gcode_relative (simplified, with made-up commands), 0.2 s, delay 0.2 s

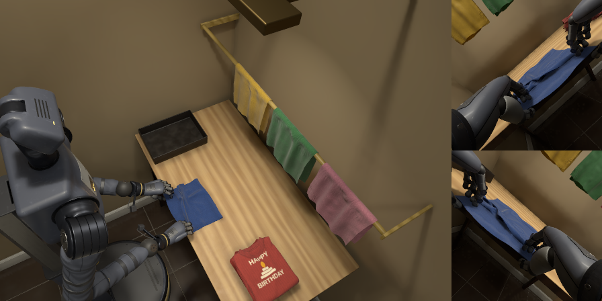R 382 -107 807, 42 9 -90, 88 20 43, 20, tips 15 30 124, 21 64 126, 4 67 126, -12 63 122, -28 65 109. L 386 83 807, 41 -12 -90, -87 24 -43, 20, tips 15 -30 125, 21 -64 126, 4 -67 126, -13 -63 122, -28 -66 109. Base. Camera 190 -693 2248, 33 49 -81, 86 -50 4

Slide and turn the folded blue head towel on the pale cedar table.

T1 G91 G1 X0.0 Y0.0 Z0.0 A0.0 B0.0 C0.0 S3.4
T1 M100 (thumb) 1.0 12.7 -3.3
T1 M100 (index) 0.0 -6.6 -2.2
T1 M100 (middle) 0.0 -3.3 -0.6
T1 M100 (ring) 0.0 -1.2 0.0
T1 M100 (little) -0.1 -1.4 0.0
T2 G91 G1 X-0.8 Y-0.1 Z0.4 A0.0 B0.0 C0.0 S0.0
T2 M100 (thumb) 1.1 -14.0 -4.3
T2 M100 (index) 0.0 8.2 -2.9
T2 M100 (middle) -0.2 4.1 -1.2
